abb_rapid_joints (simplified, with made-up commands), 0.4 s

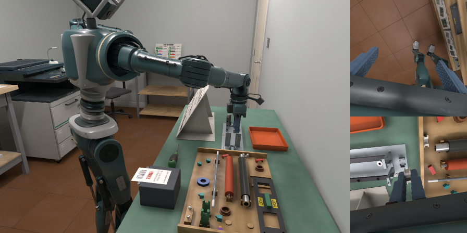R joints 72 77 -86 90 -94 76 56, 422 -482 116, 0 0 -100, -68 -73 0, 11. L joints -31 113 33 121 106 -79 42, 367 327 269, 0 0 -100, 0 -100 0, 110. Torso joints 508. Base. Camera -370 -1065 532, 58 74 -35, 78 -62 -1
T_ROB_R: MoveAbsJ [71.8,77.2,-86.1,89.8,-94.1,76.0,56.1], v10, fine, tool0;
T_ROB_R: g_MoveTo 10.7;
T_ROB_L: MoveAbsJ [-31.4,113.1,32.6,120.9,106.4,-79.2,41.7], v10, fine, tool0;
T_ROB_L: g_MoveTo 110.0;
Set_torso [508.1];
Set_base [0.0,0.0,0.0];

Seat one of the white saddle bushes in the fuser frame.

T_ROB_R: MoveAbsJ [73.7,69.7,-89.4,85.5,-94.7,74.6,67.7], v150, fine, tool0;
T_ROB_R: g_MoveTo 0.0;
T_ROB_L: MoveAbsJ [-31.5,113.1,32.6,120.9,106.4,-79.1,41.7], v10, fine, tool0;
Set_base [-0.1,0.0,0.0];
